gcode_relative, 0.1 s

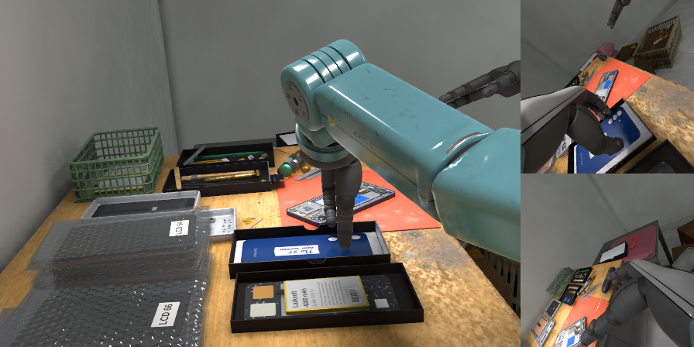R 447 -24 122, 43 87 -24, 82 -49 -30, 96, tips 15 -12 123, 21 106 124, 4 106 125. L 432 338 37, 0 -2 -100, -67 74 -1, 48, tips 15 -16 124, 21 -78 125, 4 -79 126. Camera 41 855 330, 67 -66 -32, -72 -69 -8

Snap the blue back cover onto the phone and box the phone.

T2 G91 G1 X0.1 Y0.3 Z-5.4 A0.0 B0.0 C0.0 S48.2
